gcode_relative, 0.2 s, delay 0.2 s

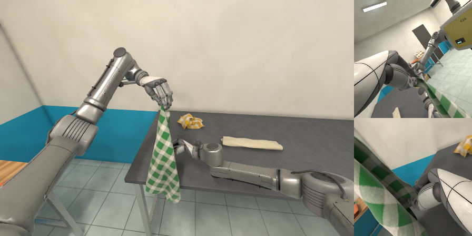R 647 121 920, -27 89 -38, 96 29 0, 0, tips 18 48 132, 24 60 135, 6 59 134, -11 56 132. L 645 111 1172, -30 -49 -82, 43 70 -58, 0, tips 19 -52 133, 26 -61 137, 6 -56 136, -12 -52 131. Base. Head 6 30. Camera 148 10 1413, 86 9 -50, 10 -99 0

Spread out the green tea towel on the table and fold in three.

T1 G91 G1 X1.2 Y-16.8 Z8.2 A-3.3 B-1.1 C-1.3 S0.0
T1 M100 (ring) 0.2 -1.2 0.0
T2 G91 G1 X2.0 Y2.4 Z5.6 A0.5 B-0.3 C2.6 S0.0
